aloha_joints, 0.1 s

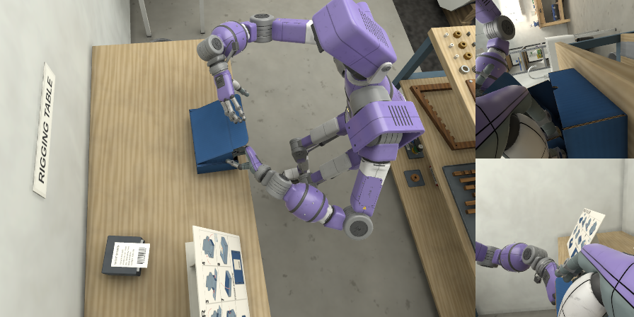R joints 92 34 -50 87 123 -82 -11, 450 -21 1082, -59 36 -72, 32 93 20, 96, tips 15 -12 123, 21 105 125, 4 106 125, -12 107 121. L joints 39 48 -24 118 87 -33 -106, 519 111 948, 87 -28 -40, 25 96 -13, 0, tips 15 -38 123, 21 -50 124, 2 -51 125, -12 -56 120. Torso joints 424. Base. Camera 645 591 2108, -12 -38 -92, -98 17 6
[0.680, 0.843, -0.411, 2.054, 1.510, -0.569, -1.842, 0.00, 0.015, -0.038, 0.123, 0.021, -0.050, 0.124, 0.002, -0.051, 0.125, -0.012, -0.056, 0.120, 1.609, 0.587, -0.878, 1.512, 2.140, -1.429, -0.192, 1.00, 0.015, -0.012, 0.123, 0.021, 0.105, 0.125, 0.004, 0.106, 0.125, -0.012, 0.107, 0.121, 0.424, 0.000, 0.000, 0.000]

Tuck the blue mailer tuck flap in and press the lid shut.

[0.686, 0.842, -0.411, 2.051, 1.514, -0.573, -1.843, 0.00, 0.022, -0.061, 0.112, 0.019, -0.035, 0.116, 0.005, -0.039, 0.119, -0.012, -0.057, 0.120, 1.615, 0.477, -0.942, 1.395, 2.186, -1.396, -0.119, 1.00, 0.016, -0.013, 0.123, 0.021, 0.106, 0.124, 0.004, 0.106, 0.126, -0.012, 0.107, 0.121, 0.423, 0.000, 0.000, 0.000]
